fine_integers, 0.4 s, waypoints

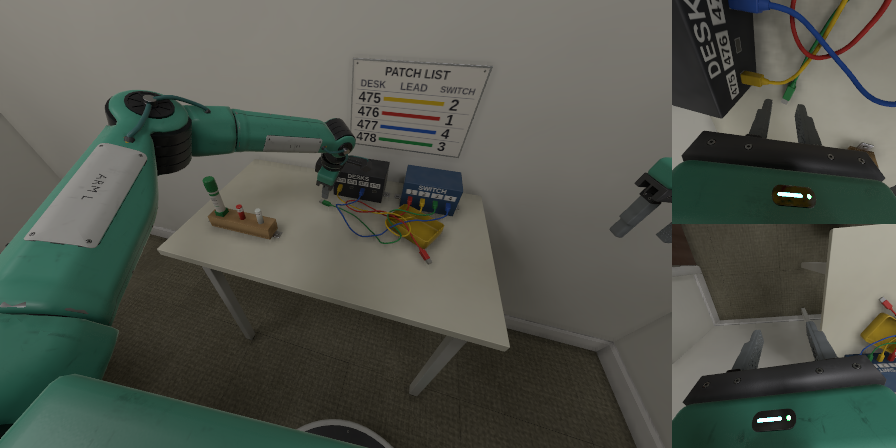R 519 -436 236, 0 0 -100, 0 100 0, 60. L 764 162 65, 24 19 -95, -96 18 -21, 32. Camera 137 14 531, 71 14 -69, 19 -98 0
51925,-43568,23586,-57,31399,-3,5979,76433,16179,6543,-18324,21492,-145,3241

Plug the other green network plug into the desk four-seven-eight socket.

51895,-43561,23607,-56,31395,-3,5978,76440,16525,6004,-18580,21333,-153,3242
